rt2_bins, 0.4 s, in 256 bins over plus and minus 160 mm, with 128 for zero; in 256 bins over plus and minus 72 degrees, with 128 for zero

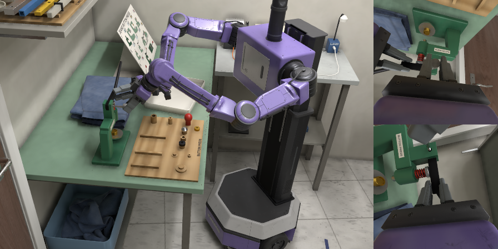R 716 -84 210, 100 8 -1, 1 -1 100, 21. L 702 24 210, 53 -30 -79, 48 88 -1, 22. Base. Camera 1045 1252 1027, -35 -74 -58, -91 42 3

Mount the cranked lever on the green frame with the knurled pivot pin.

0 128 128 128 128 128 128 255 135 125 127 128 128 128 255 128 128 128
